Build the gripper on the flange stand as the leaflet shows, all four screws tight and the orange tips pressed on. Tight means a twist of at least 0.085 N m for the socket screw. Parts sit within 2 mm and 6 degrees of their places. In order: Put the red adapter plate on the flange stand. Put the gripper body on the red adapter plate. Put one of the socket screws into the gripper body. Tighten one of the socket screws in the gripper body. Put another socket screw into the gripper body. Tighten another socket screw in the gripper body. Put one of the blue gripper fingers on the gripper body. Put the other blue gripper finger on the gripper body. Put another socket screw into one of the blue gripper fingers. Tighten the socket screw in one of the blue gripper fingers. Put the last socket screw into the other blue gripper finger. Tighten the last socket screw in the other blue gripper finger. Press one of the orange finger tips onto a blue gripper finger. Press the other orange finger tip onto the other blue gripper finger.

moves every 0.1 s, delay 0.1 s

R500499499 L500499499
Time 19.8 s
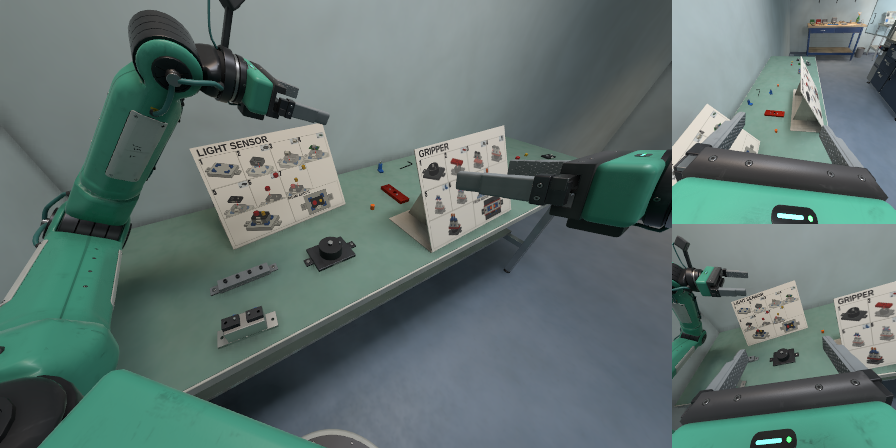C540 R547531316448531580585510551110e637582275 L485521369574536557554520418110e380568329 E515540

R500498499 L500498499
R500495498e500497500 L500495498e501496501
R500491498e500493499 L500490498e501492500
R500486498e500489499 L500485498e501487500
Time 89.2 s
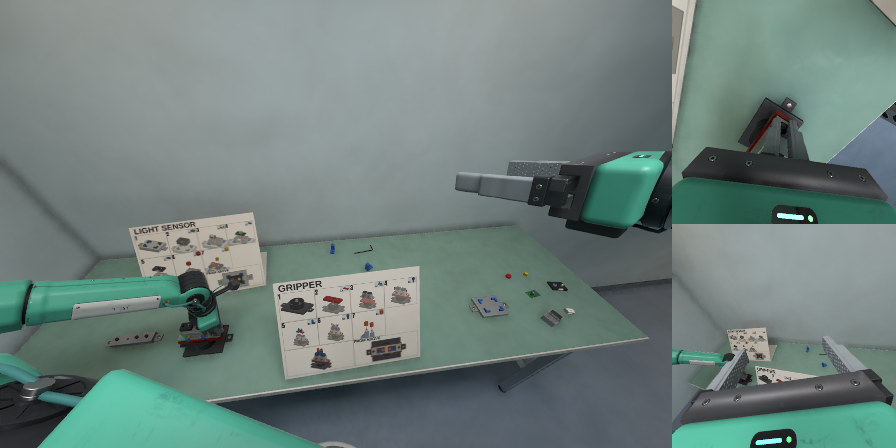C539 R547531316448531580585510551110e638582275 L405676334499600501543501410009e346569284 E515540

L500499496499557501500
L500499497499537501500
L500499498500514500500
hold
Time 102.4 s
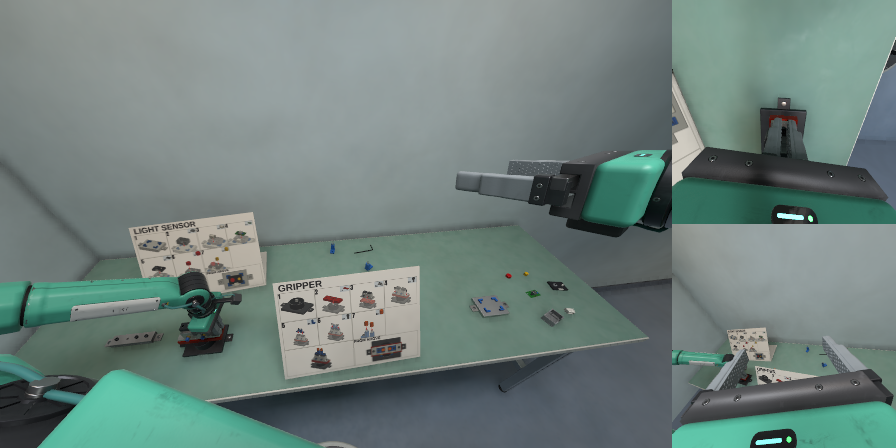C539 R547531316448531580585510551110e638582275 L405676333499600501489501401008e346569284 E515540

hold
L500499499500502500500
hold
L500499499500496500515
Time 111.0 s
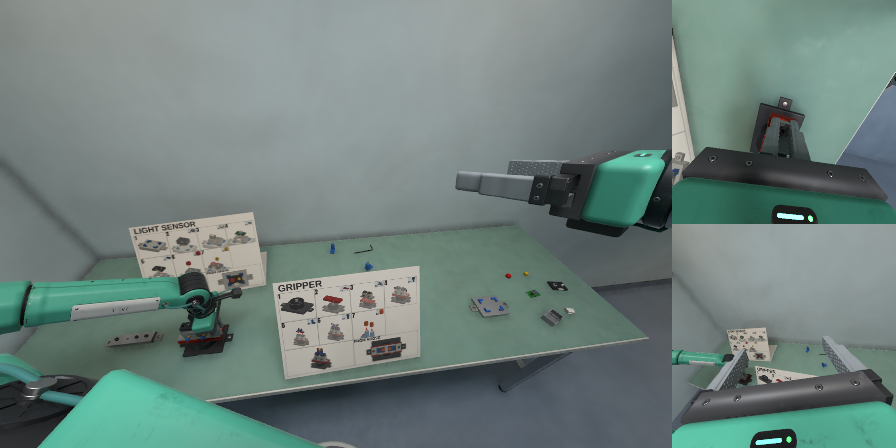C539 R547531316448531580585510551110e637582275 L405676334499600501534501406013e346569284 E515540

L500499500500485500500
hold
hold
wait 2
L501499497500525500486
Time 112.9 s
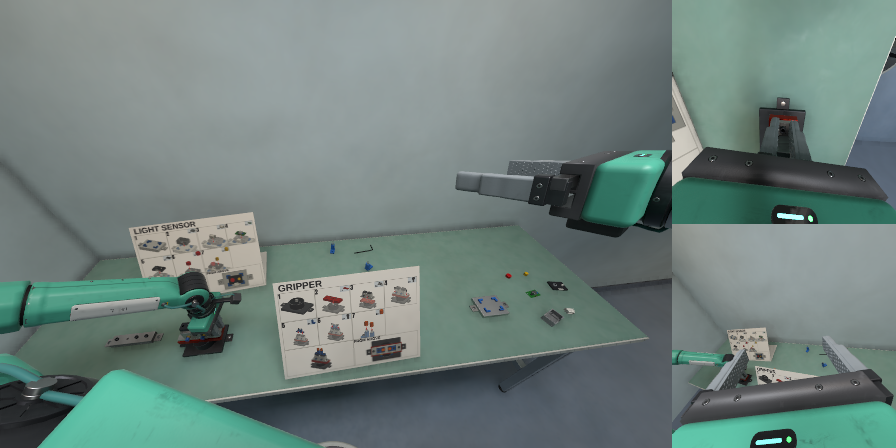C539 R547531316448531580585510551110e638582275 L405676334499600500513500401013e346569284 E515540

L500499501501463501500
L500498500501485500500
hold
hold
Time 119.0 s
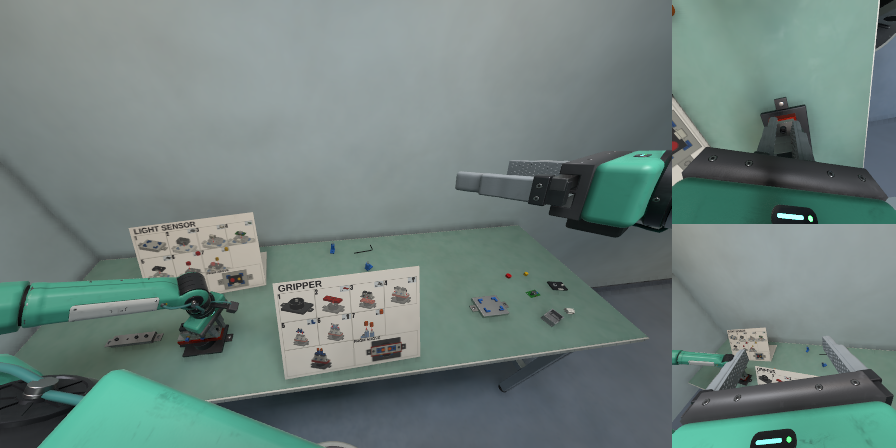C539 R547531316448531580585510551110e637582275 L405676333499600501482501402014e346569284 E515540

L501499503501443501500
L500499501501463501500
hold
L500498499500498500500
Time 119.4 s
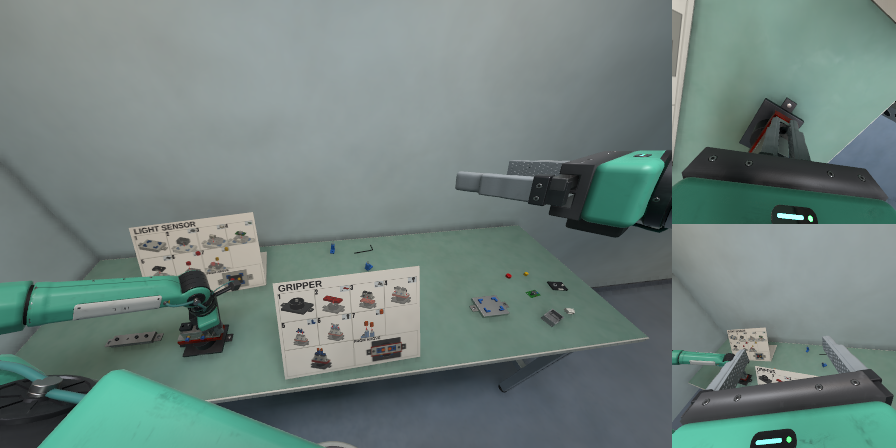C539 R547531316448531580585510551110e638582275 L405676335498600501552501415013e346570284 E515540

hold
L501499499
L501499498500504500487
L501499497500525500500e501498503
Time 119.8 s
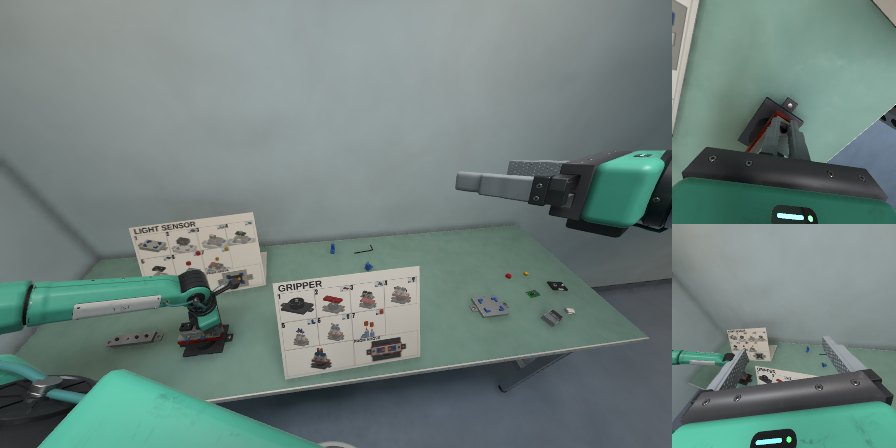C539 R547531316448531580585510551110e638582275 L405676335498600500554501416013e346570284 E515540

L501499496500548500500
L501499496499559500500
L500499495499557500500
L500499496499537500500
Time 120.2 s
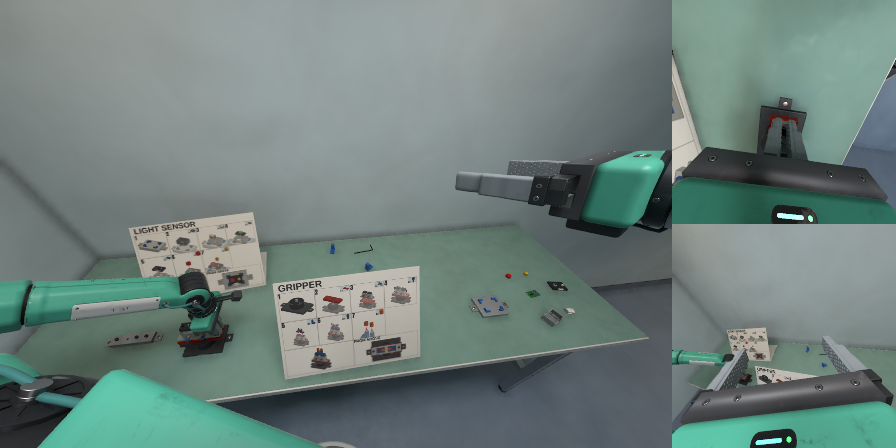C539 R547531316448531580585510551110e637582275 L405676334498600501500501400008e346569284 E515540

L500499498
L500499499500502500500
hold
hold
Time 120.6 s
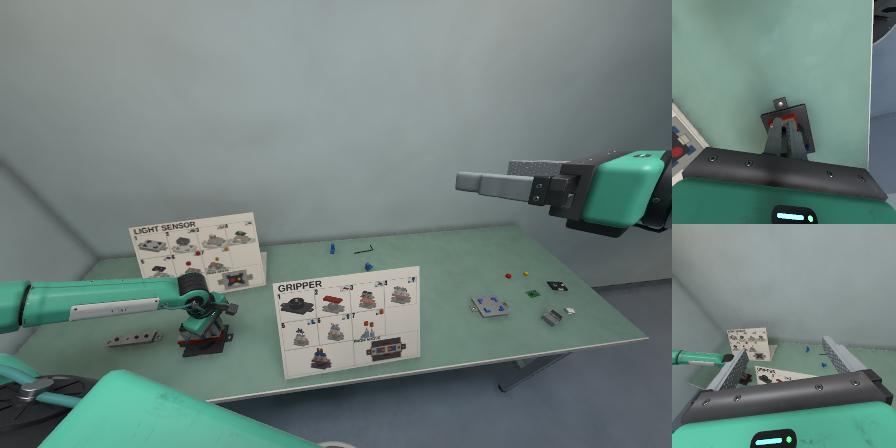C539 R547531316448531580585510551110e637582275 L405676333499600501468501405008e346569284 E515540

L501499500500475500515
L501499502500450500505
L500499502501439500500
L499499502501443500500
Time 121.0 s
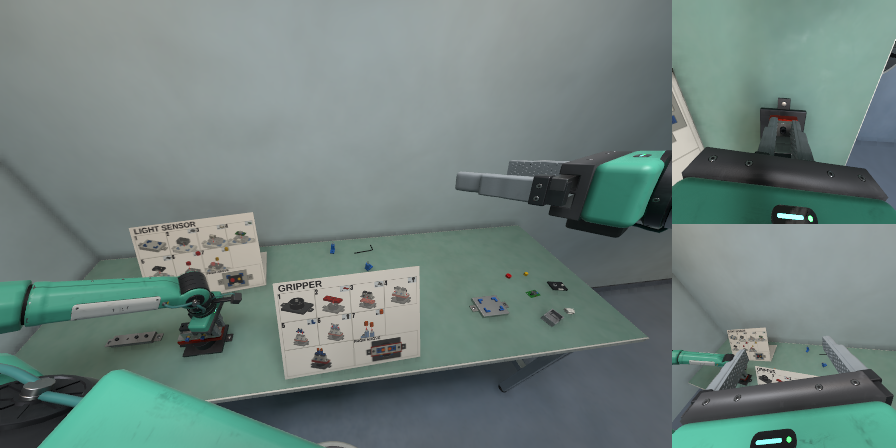C539 R547531316448531580585510551110e638582275 L405676334499600500513500401013e346569284 E515540

L500499501501463500500
hold
L501499499500498500500
hold
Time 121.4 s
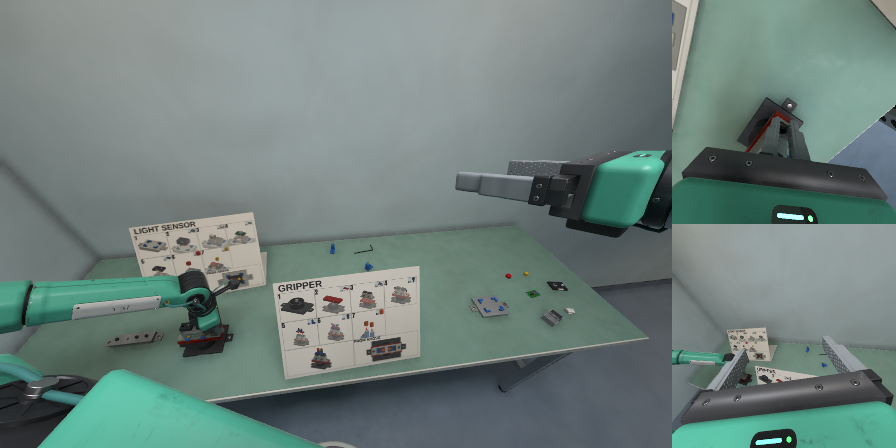C539 R547531316448531580585510551110e638582275 L405676335499600501554501416013e346569284 E515540

hold
hold
L501499497500525500487
L501499496500549500500
L501499495499560500500
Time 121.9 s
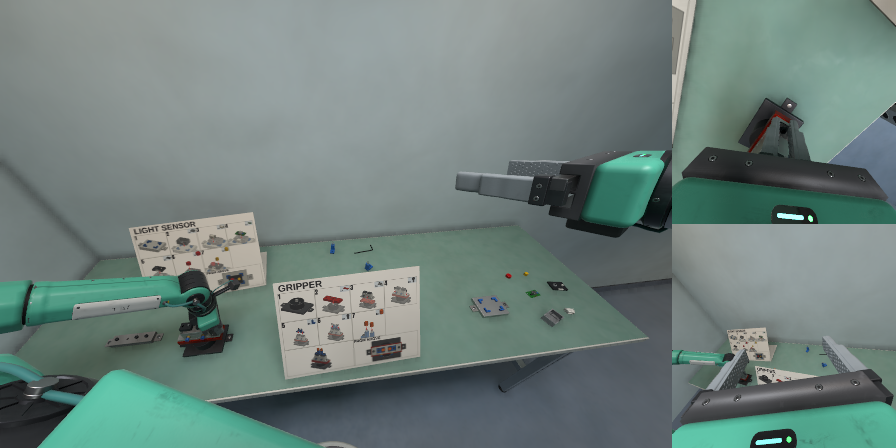C539 R547531316448531580585510551110e638582275 L405676334499600501543501410012e346569284 E515540

L500499495499557501500
L500499497500537501500
L500498498500514500500
hold
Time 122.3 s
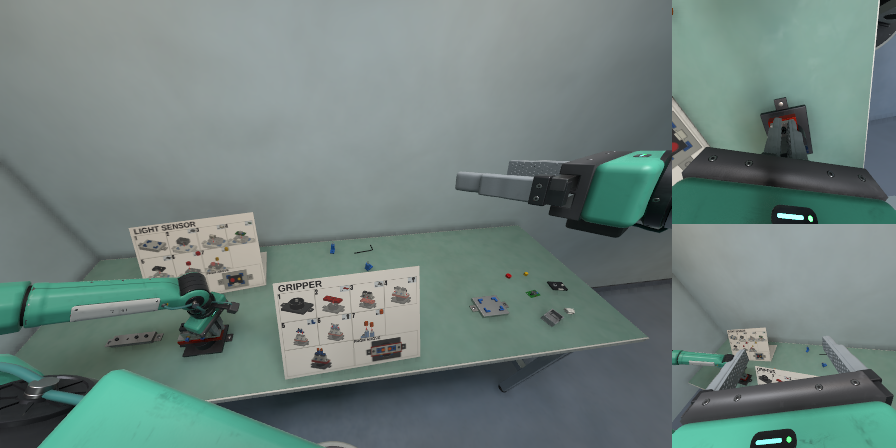C539 R547531316448531580585510551110e638582275 L405676333498600501471500404009e346569284 E515540

hold
L501498500500475500514
L501498502501451500505
L500499503501440500500
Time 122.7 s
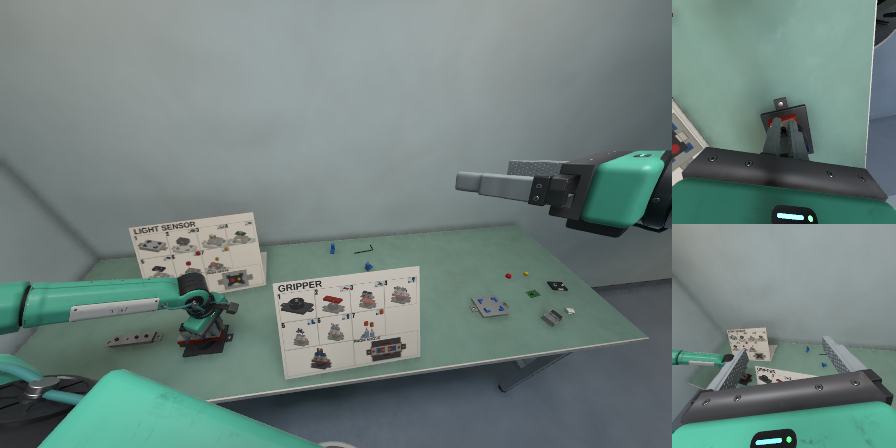C539 R547531316448531580585510551110e638582275 L405676333499600501481500402021e346569284 E515540

L499499502501443500500e502501504
L500499501500463500500
L500499500500486500500
L501500498500498501500
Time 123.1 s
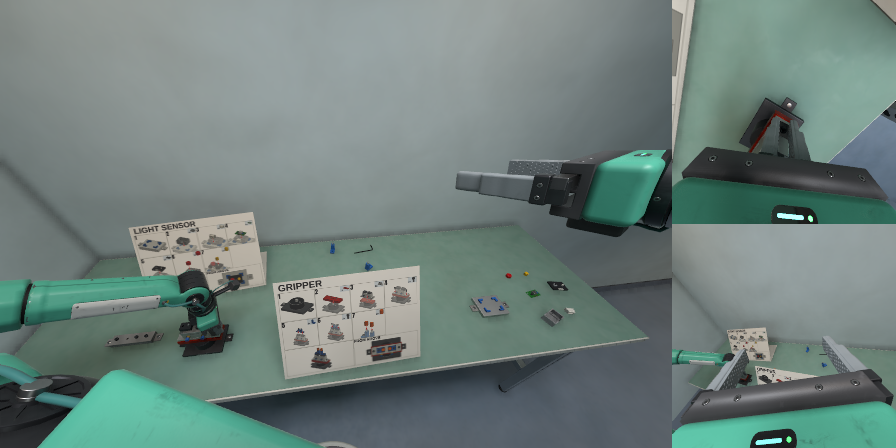C539 R547530316448531580585510551110e638582275 L405675335499600501552501415014e346569284 E515540

L501499498
hold
hold
hold
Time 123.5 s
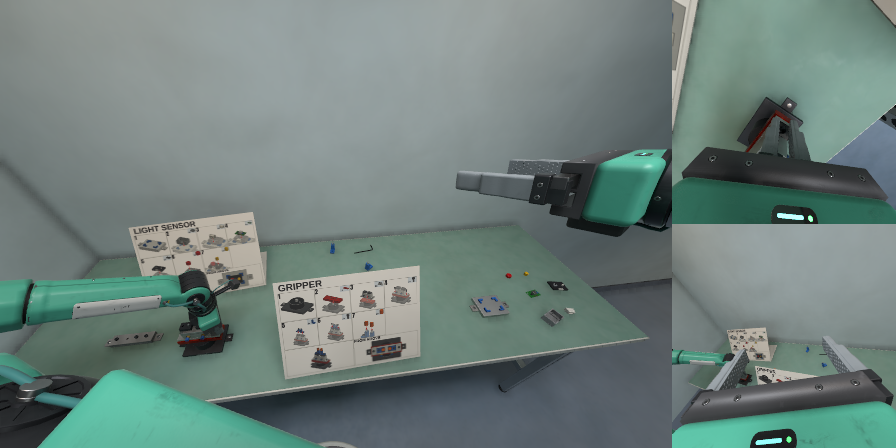C539 R547530316448531580585510551110e637581275 L405675334498600500554501416014e346569285 E515540

L501499498500525500486
L501499496499549500500
L501499495499560500500
L500499495499557500500
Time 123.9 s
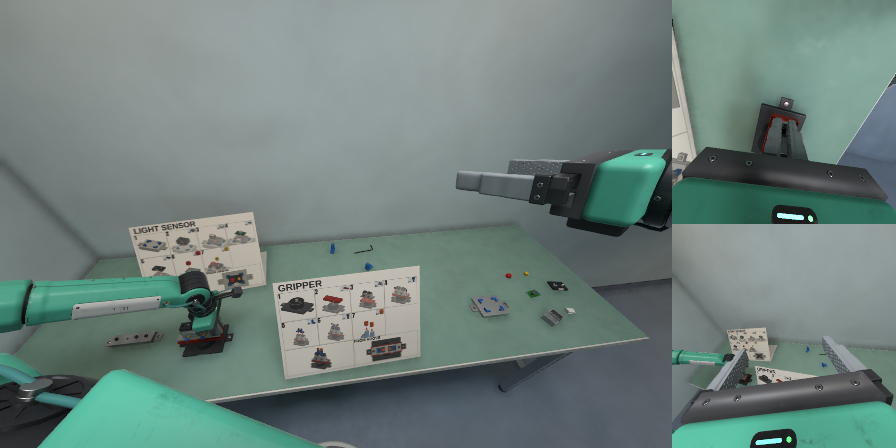C539 R547530316448531580585510551110e637582275 L405675334498600501512501401009e346569284 E515540

L500499497499537500500
hold
L500499499500502500500
hold
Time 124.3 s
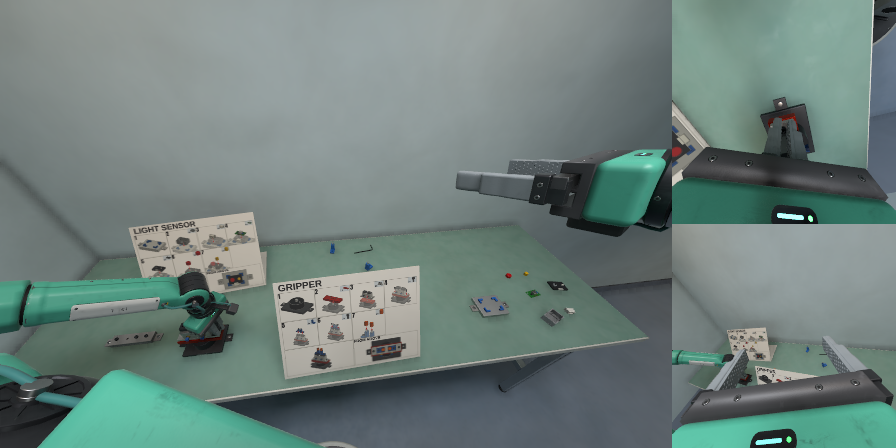C539 R547530316448531580585510551110e637582275 L405675333498600501469500405008e346569284 E515540

hold
L501499500500475500514
L501499502501451500505
L500499503501440500500
L499499502501443500500
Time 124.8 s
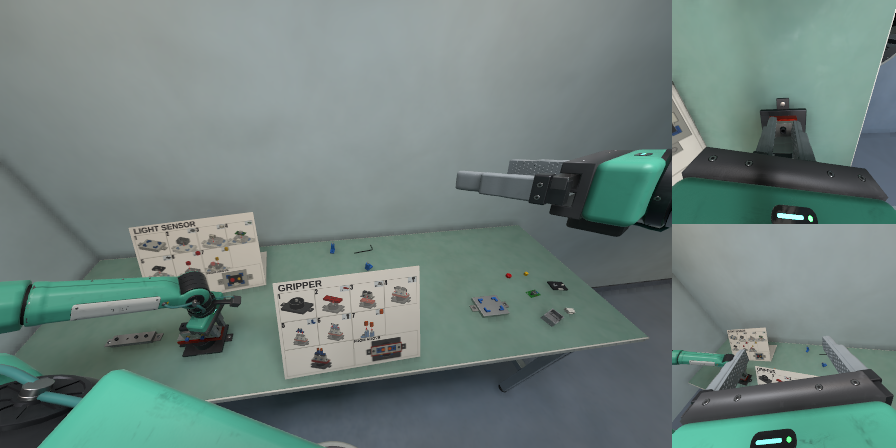C539 R547530316448531580585510551110e637582275 L405675334499600501502501400019e346569284 E515540

L499499501501463500500
hold
L501498499500498500500
hold
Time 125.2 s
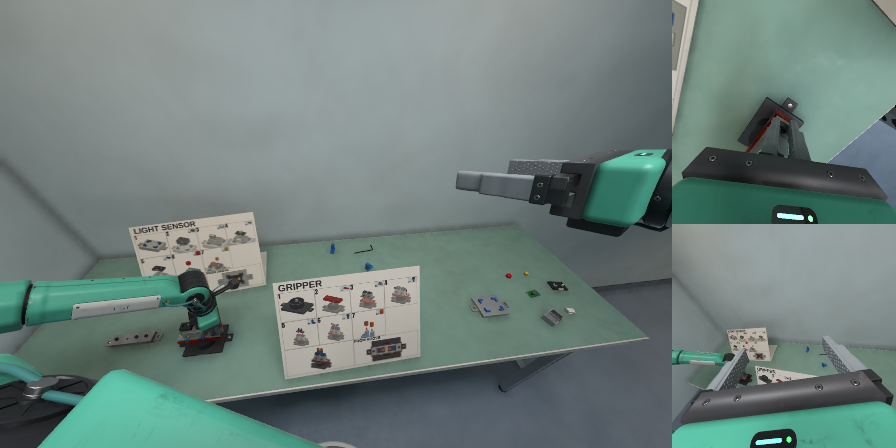C539 R547530316448531580585510551110e638582275 L405676335499600501554501416013e346569284 E515540

hold
hold
L501499497500525500486
L501499496500550500500
